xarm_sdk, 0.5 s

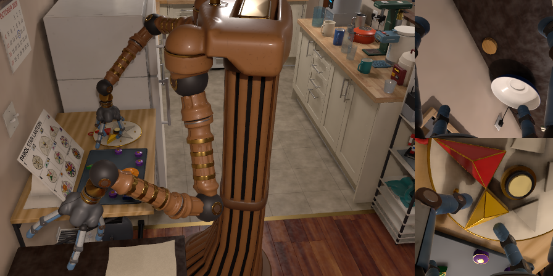R 635 -269 38, 2 1 -100, -99 11 -2, 55, tips 0 -38 179, 146 0 158, 0 37 179, -146 0 158. L 414 626 246, 52 12 -85, -69 -53 -50, 195, tips 0 110 179, 110 0 179, 0 -110 179, -110 0 179. Base. Camera -168 1426 1192, 13 -83 -55, -99 -16 0
right.set_servo_cartesian([635.0, -268.5, 38.5, -179.1, 0.7, -96.2])
right.set_gripper_position(240)
right.move_thumb(0.0, -37.6, 179.1)
right.move_index(145.7, 0.3, 157.9)
right.move_middle(-0.4, 37.2, 178.5)
right.move_ring(-145.6, -0.2, 158.0)
left.set_servo_cartesian([413.7, 626.2, 245.9, -149.5, -10.7, -58.9])
left.set_gripper_position(850)
left.move_thumb(0.0, 109.8, 178.8)
left.move_index(109.8, 0.0, 178.8)
left.move_middle(0.0, -109.8, 178.8)
left.move_ring(-109.8, 0.0, 178.8)
base.move(0.0, 0.0, 0.0)

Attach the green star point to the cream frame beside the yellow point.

right.set_servo_cartesian([634.7, -269.3, 105.8, -179.2, 0.7, -96.2])
right.move_thumb(0.0, -36.9, 178.9)
right.move_index(146.4, 0.3, 157.0)
right.move_middle(-0.4, 37.4, 178.5)
right.move_ring(-147.3, -0.2, 157.2)
left.set_servo_cartesian([413.4, 626.2, 245.8, -149.5, -10.7, -58.9])
left.move_ring(-109.9, 0.0, 178.8)
base.move(-0.1, -0.1, 0.0)
